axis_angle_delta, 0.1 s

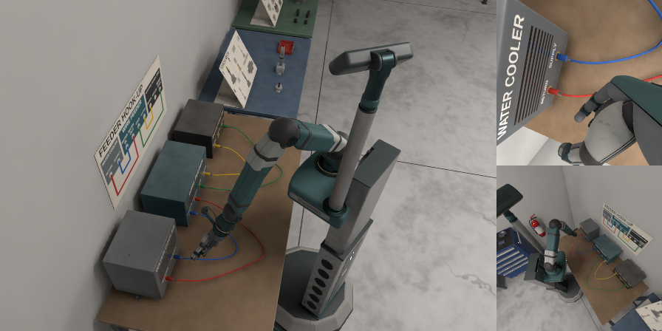R 253 592 1080, 8 94 -34, 19 -35 -92, 22, tips 15 21 124, 15 72 125, 7 44 74. Base. Camera -339 1058 2438, 41 -52 -75, -76 -64 4

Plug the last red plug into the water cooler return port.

done
